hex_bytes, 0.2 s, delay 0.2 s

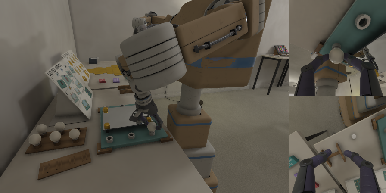R -40 254 1061, 0 100 0, -23 0 -97, 31, tips 0 -24 146, 0 24 147. L 32 363 542, 22 93 31, -82 0 57, 31, tips 0 21 145, 0 -26 146. Base. Camera 425, 0 39 92, 100 -1 0

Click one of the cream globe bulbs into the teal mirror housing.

7FC802801800800800C098008008008008008007E48057B0800800800E00800800800800800800800800800
